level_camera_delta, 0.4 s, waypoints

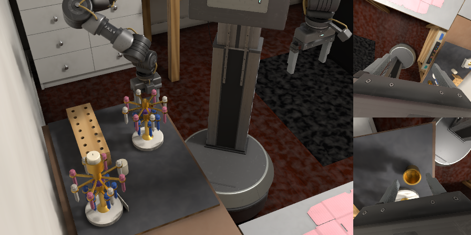R -119 1026 1224, 0 100 0, 89 0 46, 70. L 381 673 981, 0 100 0, -88 0 -47, 110. Base. Camera 1116, 0 67 74, 100 0 0

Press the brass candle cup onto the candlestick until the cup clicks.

R500542500 L500500500 B500500500
